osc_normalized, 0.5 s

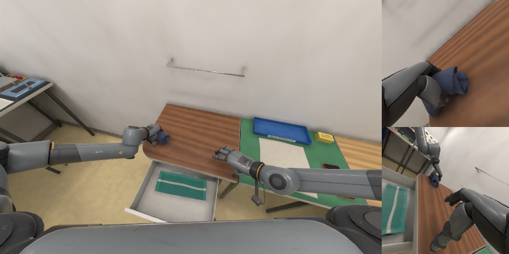R 343 -161 892, 26 20 -94, 70 64 33, 96, tips 17 -13 122, 29 106 124, 6 107 125, -18 107 121. L 546 178 818, 8 -2 -100, -93 35 -8, 15, tips 18 -36 120, 25 -65 123, 6 -69 123, -15 -69 121. Base. Head -2 52. Camera 126 -2 1442, 62 -2 -78, -3 -100 0

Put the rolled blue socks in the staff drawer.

[0.000, 0.000, 0.000, 0.000, 0.000, 0.000, -1.00, 0.000, 0.000, 0.000, 0.000, 0.000, 0.000, 0.000, 0.000, 0.000, 0.000, 0.000, 0.000, 0.000, 0.000, 0.000, 0.000, 0.000, 0.000, 0.62, -0.003, 0.060, 0.022, -0.001, -0.019, 0.017, 0.000, 0.011, 0.007, -0.001, 0.034, 0.001, 0.000, 0.000, 0.000, 0.000, 0.000]
